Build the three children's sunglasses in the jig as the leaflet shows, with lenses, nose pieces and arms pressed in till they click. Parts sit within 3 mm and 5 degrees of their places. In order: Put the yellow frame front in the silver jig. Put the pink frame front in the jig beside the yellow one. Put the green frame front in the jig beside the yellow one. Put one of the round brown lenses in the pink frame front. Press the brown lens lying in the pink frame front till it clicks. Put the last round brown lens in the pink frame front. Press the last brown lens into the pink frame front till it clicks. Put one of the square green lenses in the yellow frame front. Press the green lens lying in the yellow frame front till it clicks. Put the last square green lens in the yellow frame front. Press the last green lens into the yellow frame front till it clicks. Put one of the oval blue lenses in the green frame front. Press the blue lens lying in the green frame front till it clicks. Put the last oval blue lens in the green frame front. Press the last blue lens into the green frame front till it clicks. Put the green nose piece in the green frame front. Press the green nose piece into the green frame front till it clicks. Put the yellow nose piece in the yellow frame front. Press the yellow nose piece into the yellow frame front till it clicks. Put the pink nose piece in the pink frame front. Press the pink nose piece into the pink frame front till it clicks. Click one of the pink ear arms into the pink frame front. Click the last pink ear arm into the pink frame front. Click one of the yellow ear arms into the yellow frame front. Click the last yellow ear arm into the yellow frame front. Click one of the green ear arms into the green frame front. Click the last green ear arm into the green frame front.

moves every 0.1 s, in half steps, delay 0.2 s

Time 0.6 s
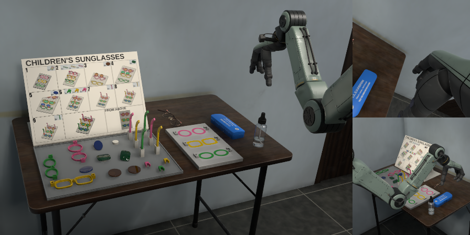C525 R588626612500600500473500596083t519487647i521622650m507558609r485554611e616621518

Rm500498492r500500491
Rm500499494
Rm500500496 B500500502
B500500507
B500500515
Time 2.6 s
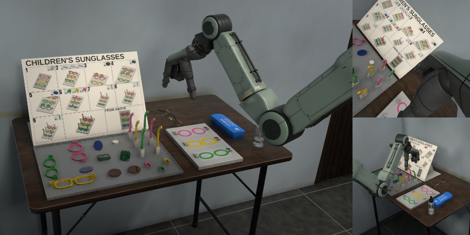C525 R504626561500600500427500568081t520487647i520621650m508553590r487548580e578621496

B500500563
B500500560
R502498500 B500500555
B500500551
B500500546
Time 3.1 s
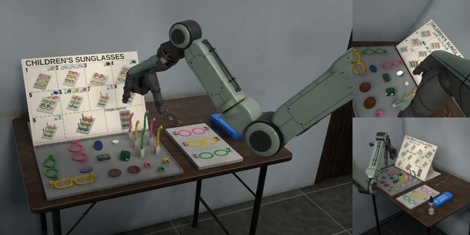C525 R480626527500600500413500549081t520487647i520621650m508553590r487548580e566621481

B500500541
B500500535
R500500502 B500500528
B500500521
R502500502 B500500514
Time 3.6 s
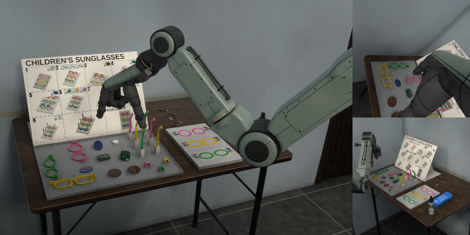C525 R469626504500600500407500536081t520487647i520621650m508553590r487548580e562621472

R502500502 B500500507
B503500502
B511500500
B522500499
B533500499
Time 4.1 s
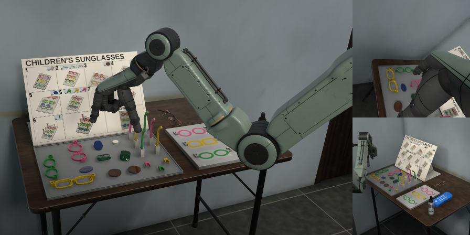C525 R466626498500600500406500533081t520487647i520621650m508553590r487548580e560621469

B542500499
B549500500
B554500500
B556500500
B556500499
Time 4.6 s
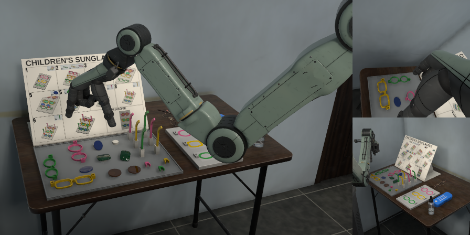C525 R443626507500600500406500533081t520487647i520621650m508553590r487548580e536621477

B555500499
B551500500
B544500500
B535500500
B526500500
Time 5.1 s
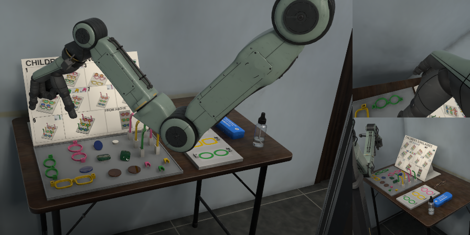C525 R418626516500600500406500533081t520487647i520621650m508553590r487548580e513621485

B515500500
hold
hold
R515512494502508500500t500501500i499500500
R525534491502518498500t500504501i500496500
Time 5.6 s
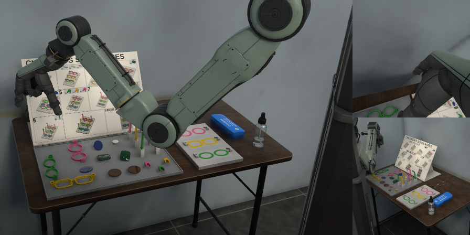C525 R409626519500600500406500533081t520487647i520621650m508553590r487548580e502621489

R538558485504528499500t500507501i500493500
R553570481506536497500t500510501i500491500
R564580477507542495500t500511501i500491500
R566586475507546495500t500511500i500490500
R568592475507546495500t500511500i500489497
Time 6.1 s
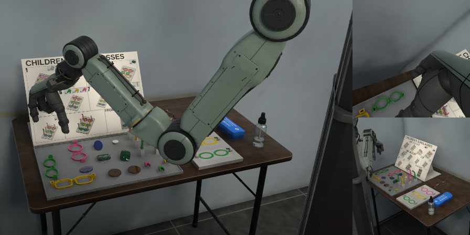C525 R421642515503600504419500558064t520498649i520610650m508553590r487548580e516631479

R568592477507546493500t500510499i500489490
R564588479505544493500t500508495i501490485
R557580480505540493500t501510488i502493486
R545564484503530494500t501510483
R530546490501520496500t501508487
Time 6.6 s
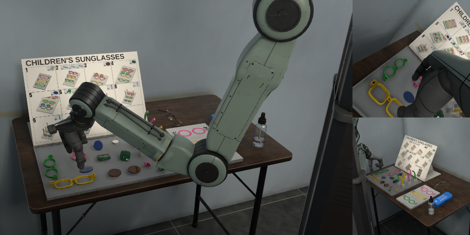C525 R438664509509599506447500585041t520513646i520593638m508553590r487548580e530637471

R515528494501512496500t499507498i501493496m500500498r500500498
R505514497t500500499i500499498m500500499r500500499
R500504500t500501500i500498500
Rt501499496i499503500m500500501r500500501
Rt501500496
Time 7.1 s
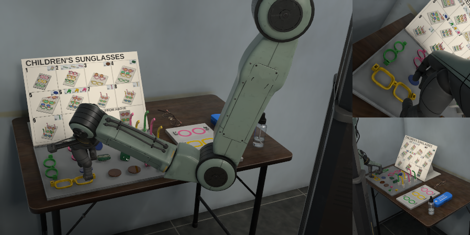C525 R443673507513599506459500591028t521523633i522588630m508553589r487548579e535639469

Ri500501499
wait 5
R496512497
R497526495
R498532498
R498528500
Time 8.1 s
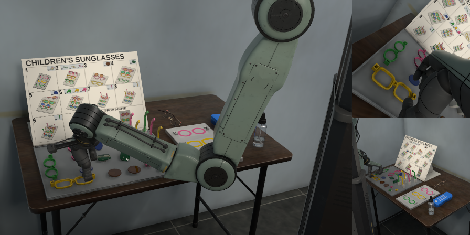C525 R443674507513599506459500591029t522523629i522590630m508553589r487548580e535639469

R500522500
R500516500
R500510500
Ri500501501
hold
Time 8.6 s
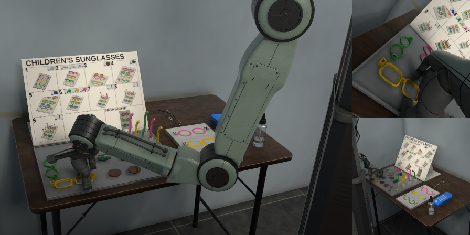C525 R443681507513599506459500591029t522523629i522589630m508553589r487548580e536639469

hold
Rt500503500i500498501
Rt500505500i500496501
Rt500504500
Rt500504500i500496501
Rt500503500i500496501
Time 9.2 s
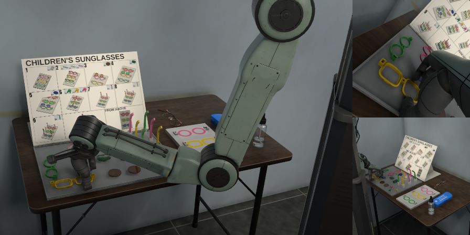C525 R443681507512599506459499591025t522526629i522587629m508553589r487548580e536639469

Rt500503500i500496501
Rt500499500i500501501
Rt500501499i500498500m500500499r500500499
R502502498m500500497r500500497
R502494498t501503499i501496500m500500496r500500496
R500486498m500500496
R500482500t501504499i501496499m500500497r500501497
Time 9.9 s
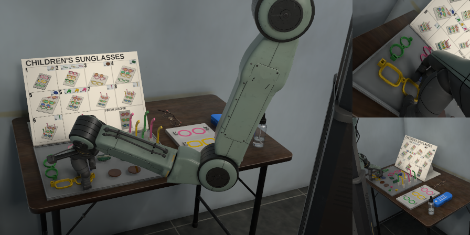C525 R443680507513599506459500591020t522529628i523584630m508553587r487548578e536639469

R500486500t500505499i500495498m500500497r500501497
R500492500m500500497
Rt500506498i501494498m500500496r500501497
Rt500504499i501496499m500500496r500501497
Rr500501497
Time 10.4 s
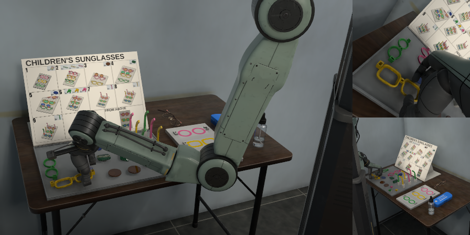C525 R443677506513599506459500591020t522529629i523583630m508553582r487549573e535639469

R500492500m500501497r500501497
R498476500
R498454500
R500432500
R513416508t500505498i500495498
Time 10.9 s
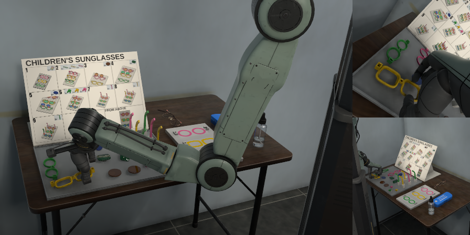C525 R443675506513599506459500591020t522529629i523583630m508554577r487551569e535639469

R531406523t500506498i500494498m500500499r500500499
R555414540t500507498i501493498
R577440555i501492497
R592466563t500508498
R600482568500502498500t501509497i502491496
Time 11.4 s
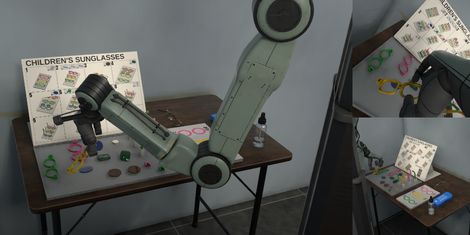C525 R449653511512599506459500591020t522529629i523583631m508554576r487551568e533638471

R601488571
R601490571t501510497
R598490568i501490497
R594490564
R590490561
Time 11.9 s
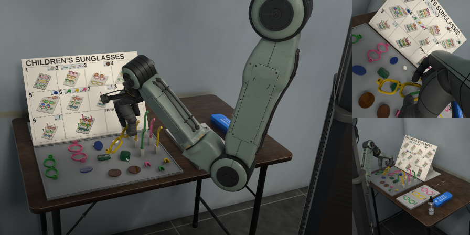C525 R479646531512599505459500591020t523529629i523583630m508554576r487551568e550641472

R586492561502502498500
R585492558
R583492558
R583490558
R583490558
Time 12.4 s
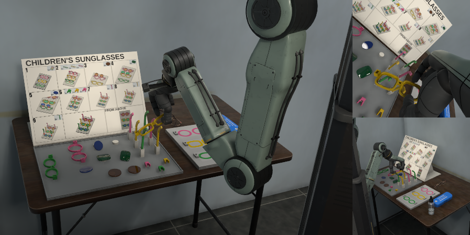C525 R501644546512599505460500592020t523529629i523583631m508554576r487551568e556641470

R583490558
R583492558
R585500560500502498500
R586510561
R577540553
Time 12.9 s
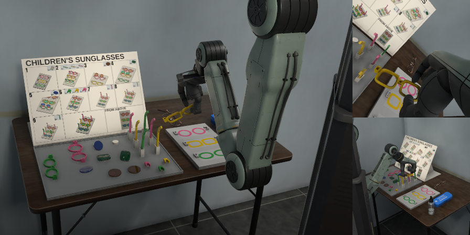C525 R526641564512599505460500592020t523529629i523582631m508554576r487551568e556641475

R559574541502502500500
R533596523
R511604508
R500590500
R498566498
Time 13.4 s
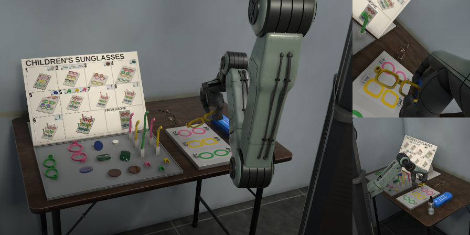C525 R542655575512599505461500592020t523529629i523582631m508554576r487551568e558641472

R498538498
R498518498
R496506497
hold
R494502497
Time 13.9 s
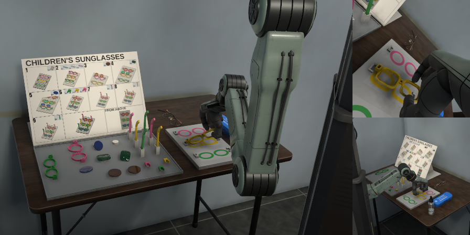C525 R543671575512599505461500592020t522529629i523583631m508554576r487551568e559641465

hold
hold
R492494499498496498500
R490490497498490498500
R492504497
R494524499
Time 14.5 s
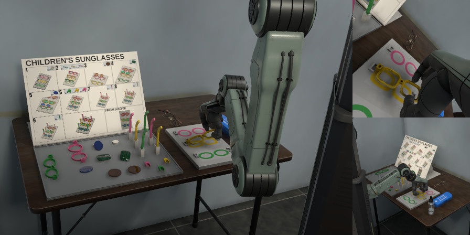C525 R543670575513599505460500592020t522529629i523583631m508554576r487551568e559641465

R494536497
R494540497
R494528497
R494514497
hold
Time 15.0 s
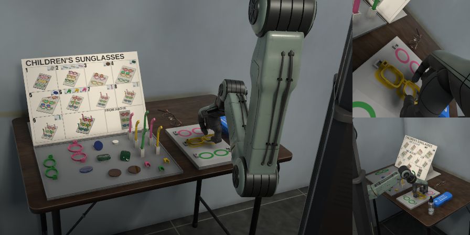C525 R542676575513599505457501590020t522529629i523583631m508554576r487551568e559641464

hold
R496510497
R496510499
R496510497
R499510494
R497510494
R495510493
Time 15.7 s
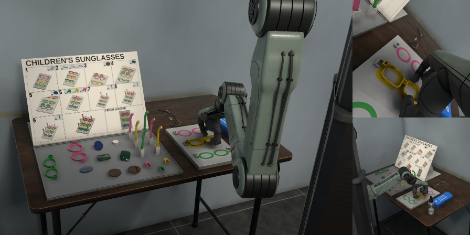C525 R542677575513599506458500591021t522528629i523582630m508554576r487551568e559641464

R493510495
R492510497
R494510497
R496510497
hold
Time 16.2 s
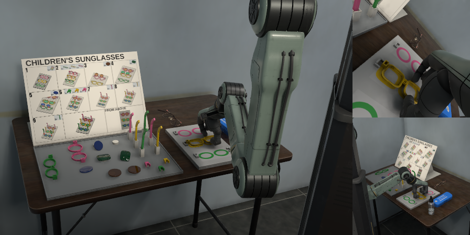C525 R542677575513599506458500591021t522528629i523582630m508554576r487551568e559641463

hold
R497496495
R497480495
R496456499
R496442499t501509497i501492496m500500499r499501499
R498458500t500508498
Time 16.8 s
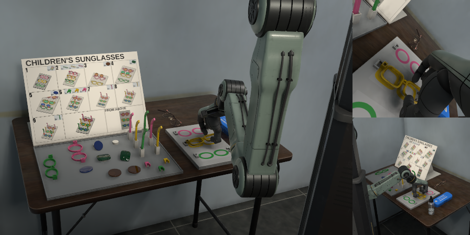C525 R542672575513599506457500590021t522528630i523582631m508554576r487551568e559641465

Rt500509497
Rt500508498i501493497
Rt501505498i501496498
R498502498500498500500m500500501r500500501
R496518497500494500500
